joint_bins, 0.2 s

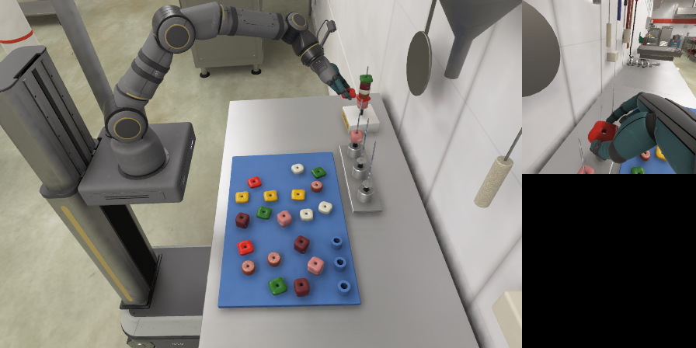R joints -21 35 0 74 121 -63 -28, 644 71 248, 68 0 -73, -1 -100 0, 17, tips 14 23 104, 12 67 105, 5 37 54. Torso joints 577. Base. Camera 463 -767 794, -6 70 -71, 100 1 -7

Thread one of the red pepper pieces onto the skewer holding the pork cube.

128 129 128 127 128 128 128 6 128 128 128 128 128 128 128 128 128 128 128 128 128
